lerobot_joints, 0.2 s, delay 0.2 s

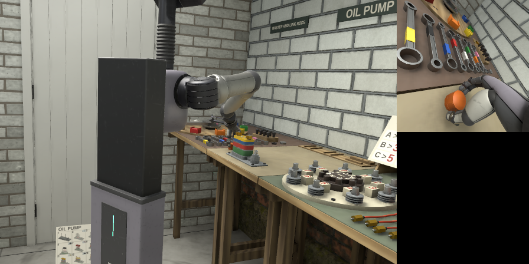R joints 103 8 51 76 -110 -43 81, 608 40 877, 0 -1 -100, 100 7 0, 48, tips 13 9 104, 20 70 106, 6 70 105, -8 34 55. Torso joints 777. Base. Camera -843 -846 1203, 79 60 -16, 61 -79 6
{"j1.pos": 102.9, "j2.pos": 7.9, "j3.pos": 50.7, "j4.pos": 75.9, "j5.pos": -109.6, "j6.pos": -43.5, "j7.pos": 81.3, "grip.pos": 60, "thumb_x.pos": 12.7, "thumb_y.pos": 9.1, "thumb_z.pos": 104.5, "index_x.pos": 20.2, "index_y.pos": 69.9, "index_z.pos": 105.6, "middle_x.pos": 5.8, "middle_y.pos": 69.6, "middle_z.pos": 105.2, "ring_x.pos": -8.4, "ring_y.pos": 33.9, "ring_z.pos": 55.3, "t1.pos": 777.4, "forward.pos": 0.0, "left.pos": 0.0, "turn_left.pos": 0.0}

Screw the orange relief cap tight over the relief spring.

{"j1.pos": 102.9, "j2.pos": 7.9, "j3.pos": 50.7, "j4.pos": 75.9, "j5.pos": -109.5, "j6.pos": -43.5, "j7.pos": 81.2, "grip.pos": 32, "thumb_x.pos": 12.7, "thumb_y.pos": 19.4, "thumb_z.pos": 104.1, "index_x.pos": 20.2, "index_y.pos": 60.4, "index_z.pos": 105.2, "middle_x.pos": 5.3, "middle_y.pos": 60.5, "middle_z.pos": 104.8, "ring_x.pos": -8.4, "ring_y.pos": 33.9, "ring_z.pos": 55.4, "t1.pos": 777.4, "forward.pos": 0.0, "left.pos": 0.0, "turn_left.pos": 0.0}
